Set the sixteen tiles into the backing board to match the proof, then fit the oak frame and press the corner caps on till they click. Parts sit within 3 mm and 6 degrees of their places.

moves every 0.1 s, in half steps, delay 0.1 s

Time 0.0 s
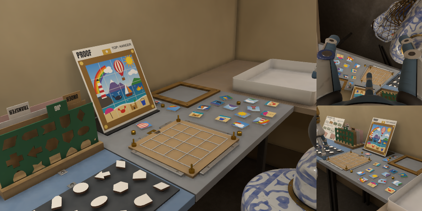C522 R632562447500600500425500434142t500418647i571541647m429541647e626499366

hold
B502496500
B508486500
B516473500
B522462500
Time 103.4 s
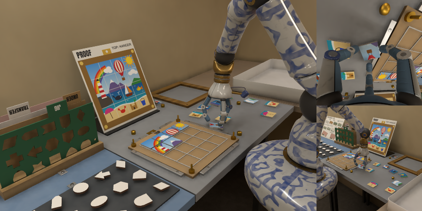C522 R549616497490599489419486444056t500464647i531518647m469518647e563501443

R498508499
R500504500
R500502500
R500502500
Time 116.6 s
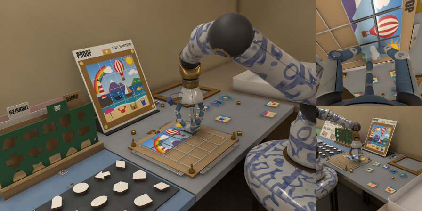C522 R522613485500600500496500600045t500470647i527516647m473516647e536523409

R500502500
hold
hold
hold
R501502503
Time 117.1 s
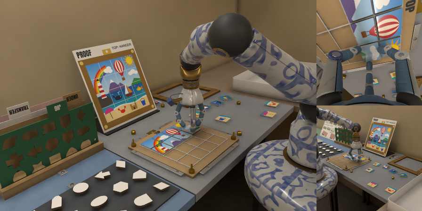C522 R522614485500600500496500600045t500470647i527516647m473516647e536523410

R502504505
R502506505
R501506503
R500506500
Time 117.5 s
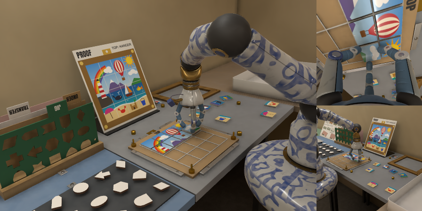C522 R522615486500600500496500600045t500470647i527516647m473516647e536523411

R500506500
R500506500
R500504500
hold
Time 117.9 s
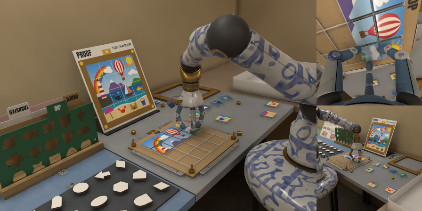C522 R522617486500600500496500600045t500470647i527516647m473516647e535524411

hold
Rt500507498i492495497m508495497
Rt500502499i497498499m504498498
Rt500497499i502501499m498501499
Rt500495500i504502500m496502500
Rt500495500m496502500
hold
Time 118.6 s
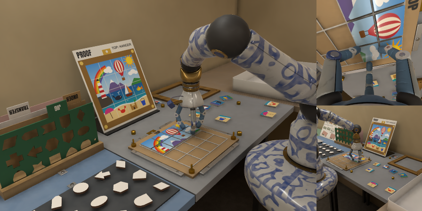C522 R522617486500600500496500600049t500468646i528516646m472517647e535524411

hold
Ri502501500
Rt500499500i503502500m499500500
hold
R502496501t500496500i506504500m497502500
R502494501t500495500
R505484509t500497500i503502500
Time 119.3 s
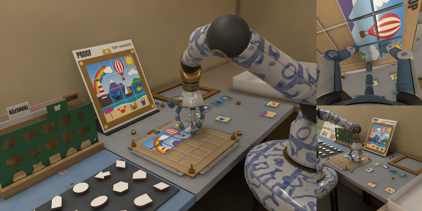C522 R522616486500600500496500600057t500464646i532519646m469518647e535524411

R513470522i500499500
R527468552e498494538
R546480590500502500500e490504574
R560492613498504499500i499500500e489508601
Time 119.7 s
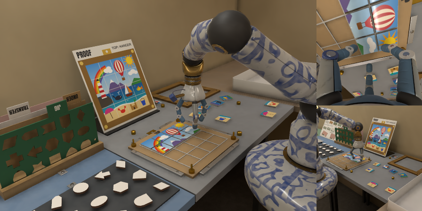C522 R525611491499600500496500600063t500460646i535520646m467519647e536522415

R564496619500506500500e496512611
R564498619502506501500e503518611
R564500619502506501500e509524611
R564500620e516526614
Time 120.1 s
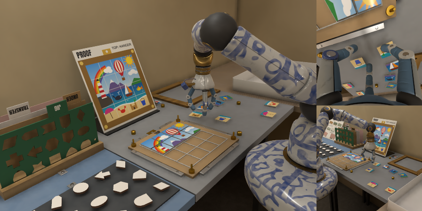C522 R539610516500600499500501600062t500461646i534520646m467520647e535525438

R564500620503504499500e527530614
R563502618503506499500e536534609
R558506612502506501500e542538605
R548512590e538536587
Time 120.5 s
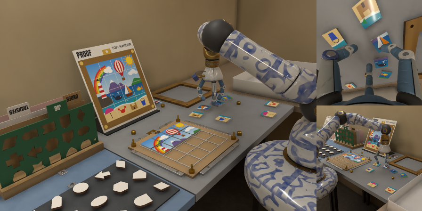C522 R553610542501600499503501600062t500461646i534520646m467520647e541532463

R534518561
R517520533
R506518513
R500512504t500505500i496498500m504498500
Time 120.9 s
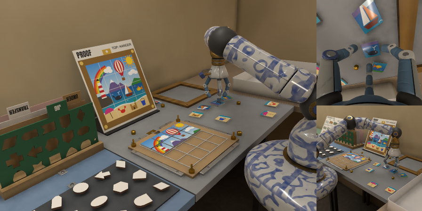C522 R561614556500600499505501600062t500461646i534520646m467520647e547538477

hold
Ri496498500m503498500
Rt500503499i496497499m505497498
Rt500501500i499499500m500499500
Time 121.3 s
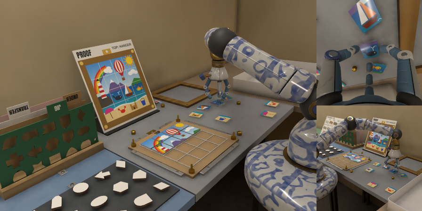C522 R561615557500600500505500600054t500465646i531518646m470518647e547539477

hold
Rt500499501
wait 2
R499510497500502500500
R499518497
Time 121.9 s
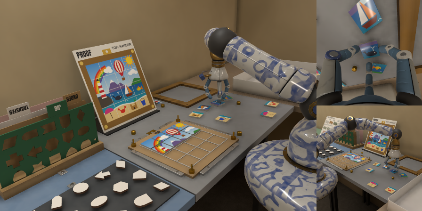C522 R561615557500600500505500600053t500465647i530517646m470517647e547539477

R501516498500502500500
R502512501
R500508500
hold
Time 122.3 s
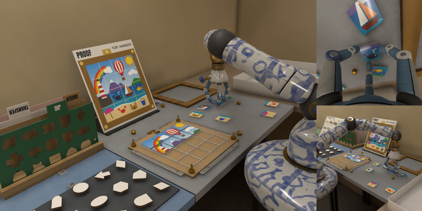C522 R561619556500600500506500600053t500465647i530517646m470517647e547540478

hold
R500500500t500504500i498499501m503499500
Rt500506500i496498501m505498500
Ri496498500
Rt500506500i495497500m505497500
